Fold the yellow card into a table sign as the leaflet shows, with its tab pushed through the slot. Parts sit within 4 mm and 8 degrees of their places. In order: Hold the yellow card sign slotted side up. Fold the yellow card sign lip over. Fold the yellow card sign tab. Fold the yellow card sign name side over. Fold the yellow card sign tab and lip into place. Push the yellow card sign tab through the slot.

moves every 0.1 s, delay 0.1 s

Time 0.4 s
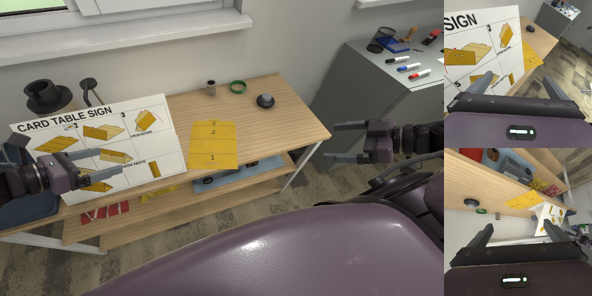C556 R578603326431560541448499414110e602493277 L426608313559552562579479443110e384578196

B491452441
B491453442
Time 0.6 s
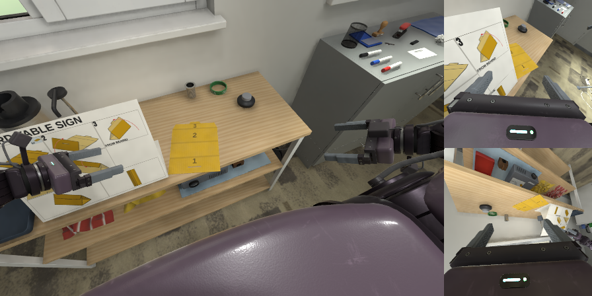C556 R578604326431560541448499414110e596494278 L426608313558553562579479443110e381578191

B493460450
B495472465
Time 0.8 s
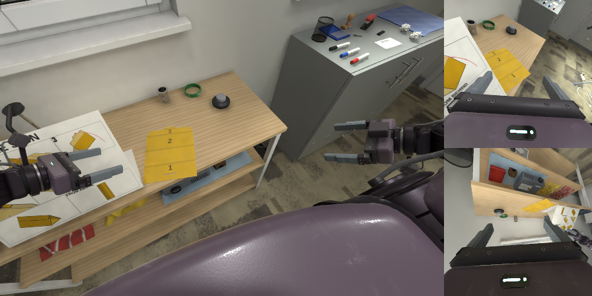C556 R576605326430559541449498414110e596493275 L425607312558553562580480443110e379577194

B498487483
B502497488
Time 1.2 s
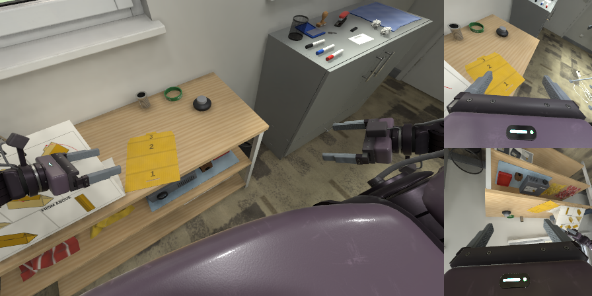C556 R576604326431560541449499414110e597493277 L424608313558553562579479443110e381577194

B513496452
B512495457
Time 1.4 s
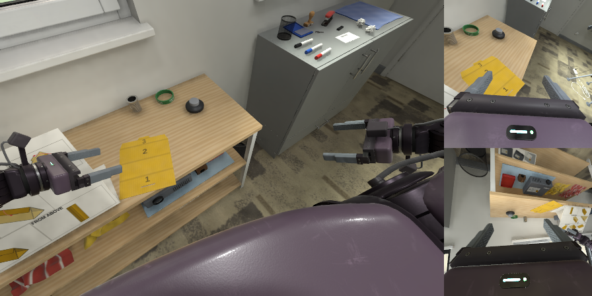C556 R577604327431560541449499414110e599493278 L425608313558552562579479443110e383578192

B508497472
hold
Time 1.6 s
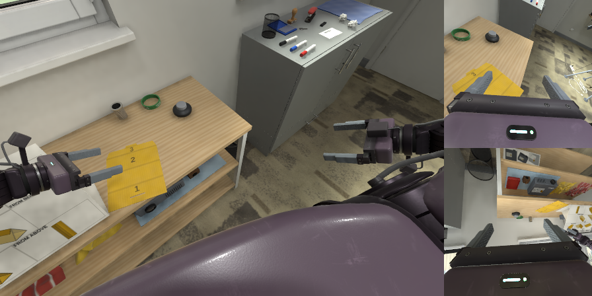C556 R577605326431560541449499414110e598493276 L425608312558553562579479443110e381578192

hold
hold
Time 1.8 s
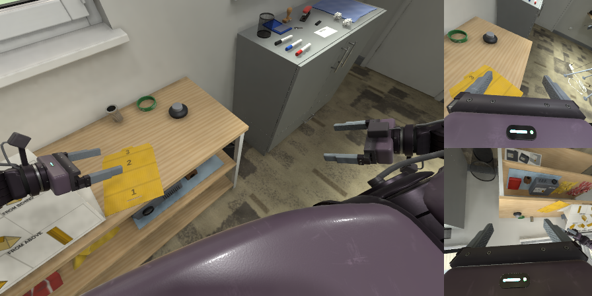C556 R577604326431560541449499414110e598493275 L425608312558553562579479443110e381577194

hold
hold
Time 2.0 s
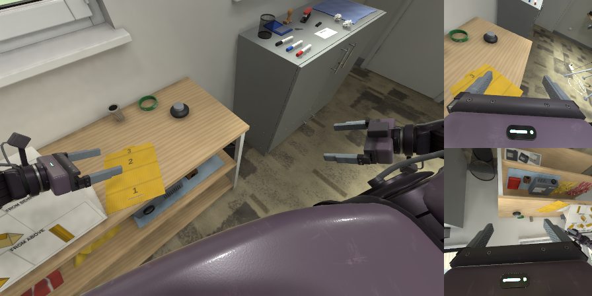C556 R577604326431560541449499414110e599493277 L425608313558553562579479443110e382577195

hold
hold
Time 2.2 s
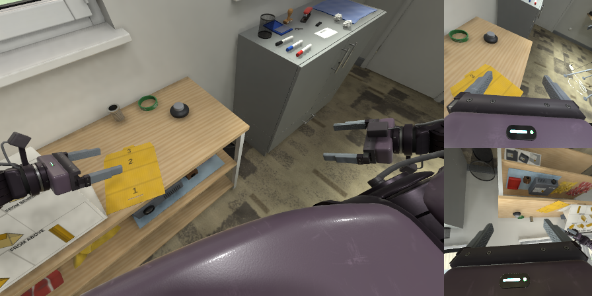C556 R577604326431560541449499414110e599493276 L425608313558553562579479443110e381578195

hold
R485504496494503503460 L504501498494496496460
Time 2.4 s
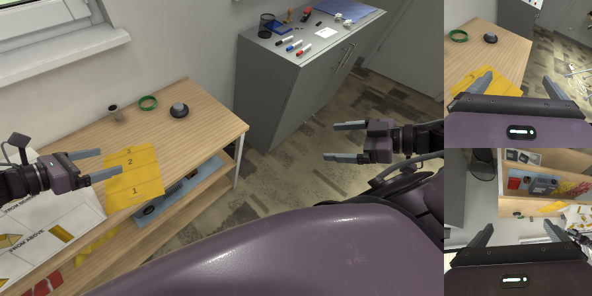C556 R577604326431560541449499414110e599493276 L425608312558553562579479443110e381578195

R471509495487507506460 L509502499487491493460
R465512495484509507460 L511503501484489492460
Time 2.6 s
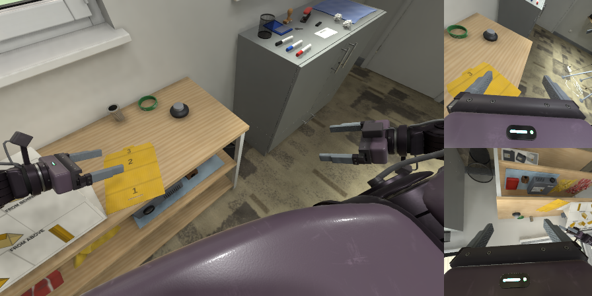C556 R572606326430560539446492416110e598493277 L426608313558555561581472448110e381578196

R464512494483509506500 L511504501483489492500
R462512493482509506500 L511505500482487491500
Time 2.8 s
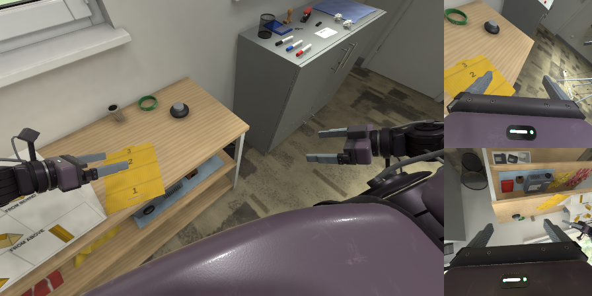C556 R565609324430561536441478422103e598493278 L429609313556558559583461459110e381580198

R460513492480510507460 L511505500481486491460
R456515491478512507460 L511506501480484491460
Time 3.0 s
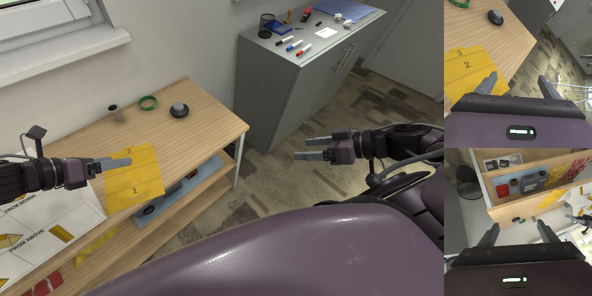C556 R556611323429563532437465431074e598494279 L431610313554563556583451474082e382582202

R452516491477513507466e508514515 L510508502478482491460
R447517491475514507500e512521519 L509509503477479490460e499501527
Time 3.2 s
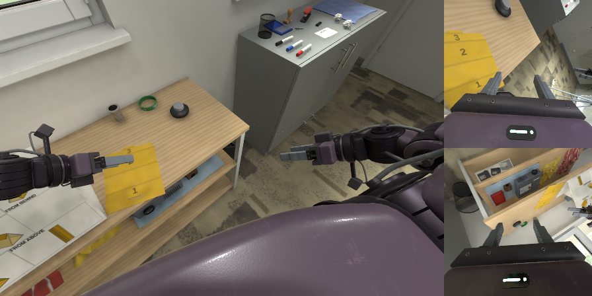C556 R546615321429564528433450444057e599496281 L434612314552567552581442493070e382584207

R444518491473515507500e517531520 L508510504476477490460e494491526
R443519490472515506500e521542522 L506512504475476491460e493486527
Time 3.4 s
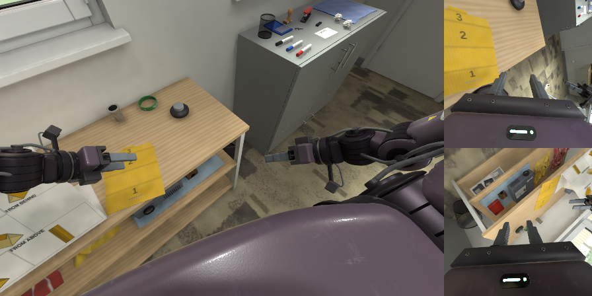C556 R531620319428565521431434468036e604504288 L436615315549574547574437524037e381583215

R445518490473515505500e522551522 L504512505477476492463e495487527
R459513493480512503500 L502509504483481494500e497490520
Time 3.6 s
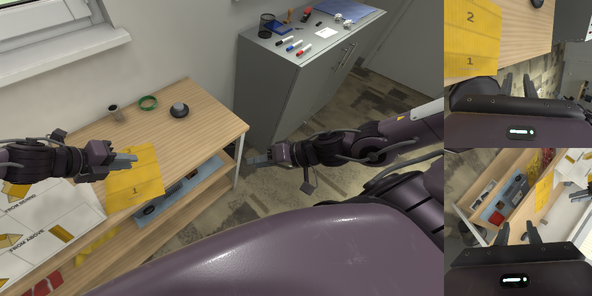C556 R518625317427567516432427491036e609515293 L437618316545579542563439547008e380580221

R473508495487508502500 L501506502489486496500e499493514
R479506495489506501500 L500505501491489497500e500495511
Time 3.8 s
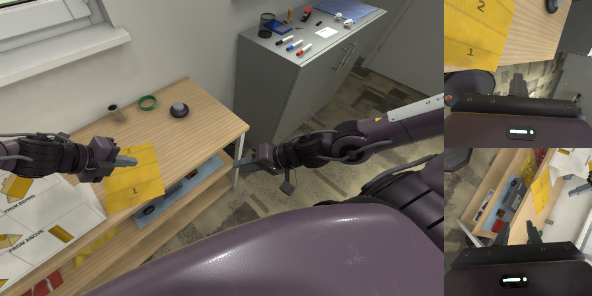C556 R513626316427567514432426501036e611520293 L437619317544581540557441557000e380579222

R479506495489506501500 L500505501492490498500e500495512
R478506495490506501500 L500505502492490498500e500495512
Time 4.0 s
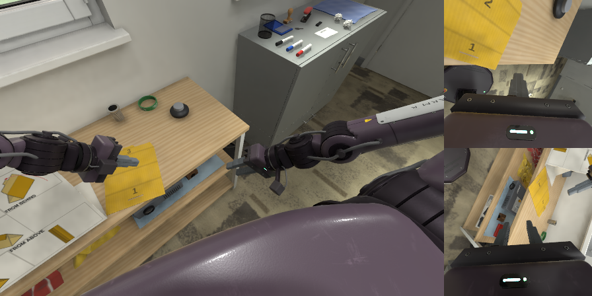C556 R508628315427567511433426510036e613528295 L437620317543582538551444565000e380578225

R485506499492506501500e520577476 L500504502493491498500e500496511
R490505500493505500500e515586464 L500503502494493498500e500497509
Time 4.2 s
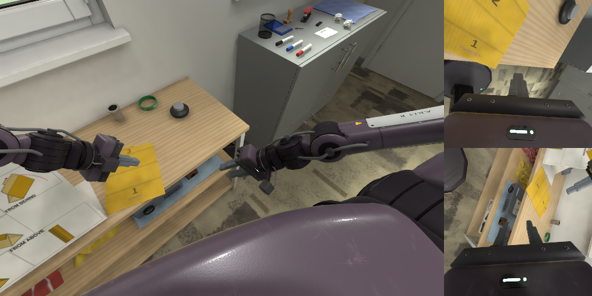C556 R503630314427568510435427519036e617540294 L437622318541584536545447572000e380577227

R489502496494504500500e501574473 L500503501495494499500
R486502494494503501500 L499503500496495499500e501497508
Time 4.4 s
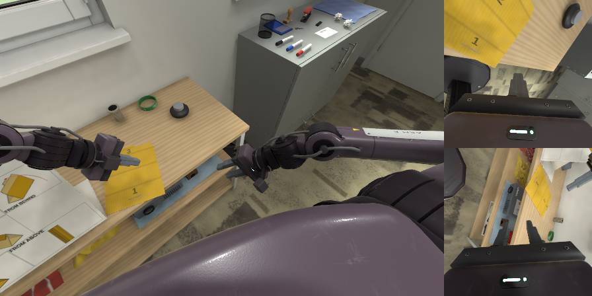C556 R501631315427568509436427525036e620558286 L437622319540585534540450577000e379576229

R487504496494503500500 L498504501496494499500
R487504497494503500500 L498503502496494499500e500496507
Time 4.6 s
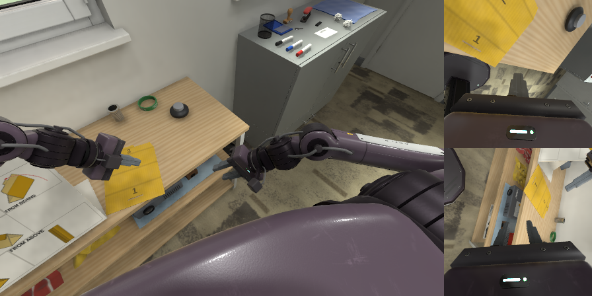C556 R498631314427568508437428530036e619570283 L437623319539586533537452580000e379576230

R488503497494503500500 L500503501496494499500
R488503497494503501500 L500502501496494499500e501496508
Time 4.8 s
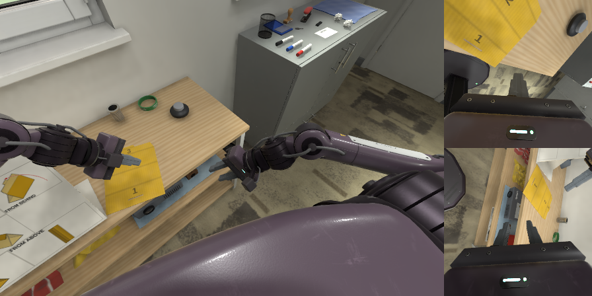C556 R495632313427568507438430535036e617577283 L436624320539586532532454583000e380575231

R488503496494503501500 L500503501495494499500
R484505496492505500500 L498504502494492499500e501494510
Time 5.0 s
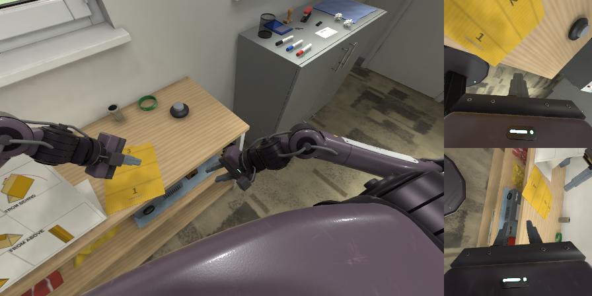C556 R492633313427568505439431539036e614582283 L436625320538587531528457586000e380574232

R470511495485509500500 L496510505489484498500e500488514
R456514493479512500500 L494514508485478498500e502485521
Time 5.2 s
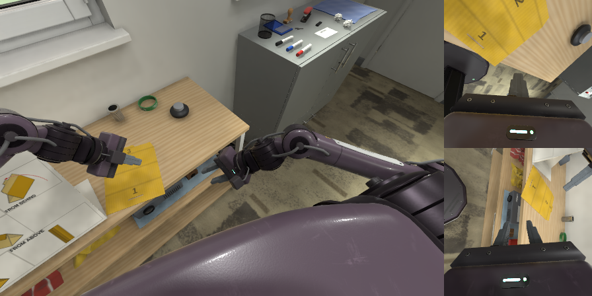C556 R488635312427568503441435547036e611587284 L436626321536589529521462590000e380573234

R454514492478513499500 L493515509485477498500e504486523
R458513492480512499500 L492514508487478499500e505486522
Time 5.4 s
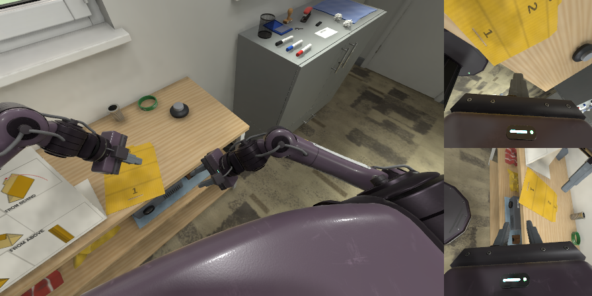C556 R478638311427568498446444563036e601598286 L434630323533591524503473596000e380570239

R463512492481511499500 L492512507488480500500e506490519
R466511493483510498500 L492511507489481500500e507492519
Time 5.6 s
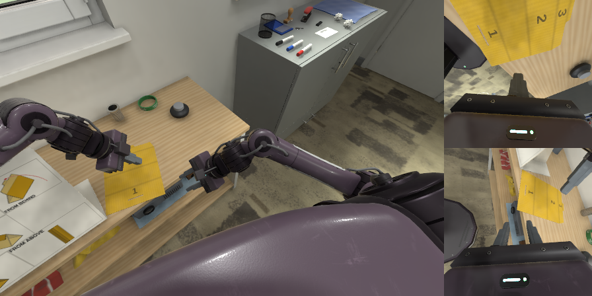C556 R469641309427569494452456576036e591606287 L433633325530593520487483598000e381567243

R467510494484510498500 L492512507490481500500e507493517
R471509495486509498500 L493511506492484501500e507493516
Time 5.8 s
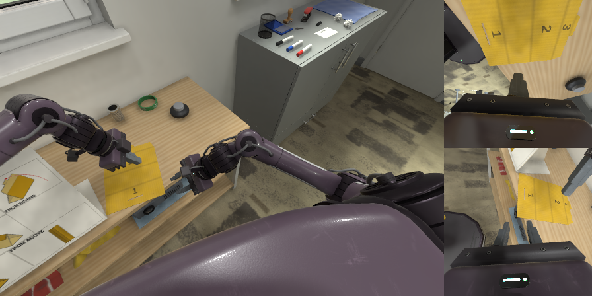C556 R459644307428569490459470586036e578612289 L430636327527595516469493595000e383564248

R484504497492505499500 L496505503495491501500
hold
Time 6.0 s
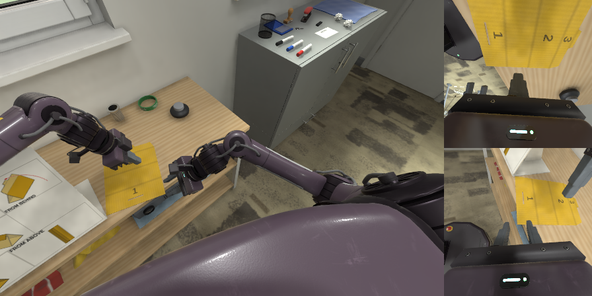C556 R455646307428569488462476589036e575613289 L429638328526596514463496593000e384563250

hold
hold
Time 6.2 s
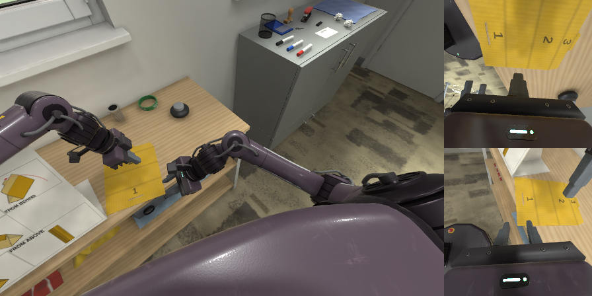C556 R455646307428569488463476590036e574613289 L429638328526596514462497592000e384563251

hold
R494506499504500502500 L499519505
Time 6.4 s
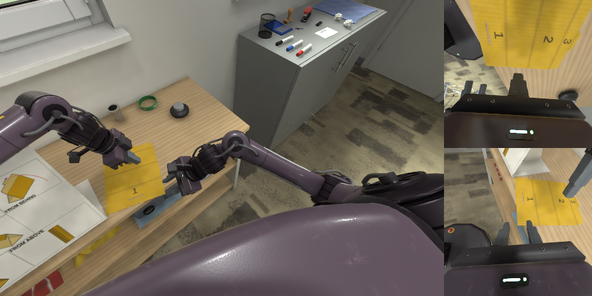C556 R455646307428569488463476590036e574613289 L429638328525596514462497592000e384563251

R488511497508500503500 L498537510
R486513496509500503500 L498544508
